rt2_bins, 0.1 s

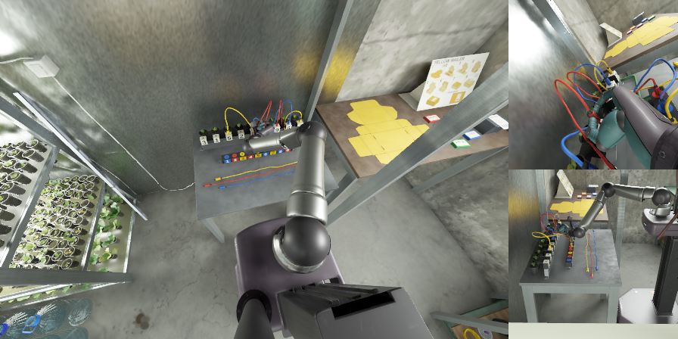R 757 -92 123, 95 -8 -29, -8 -100 3, 1, tips 18 36 106, 18 58 108, 7 46 62, -10 44 55, -22 42 50. Base. Head -12 58. Camera 11 138 854, 52 -11 -85, -21 -98 0

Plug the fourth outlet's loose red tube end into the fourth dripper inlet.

0 128 128 126 127 128 127 255 128 128 128 128 128 128 128 128 128 128 128 128 128 128 128 128 128 128 128 128
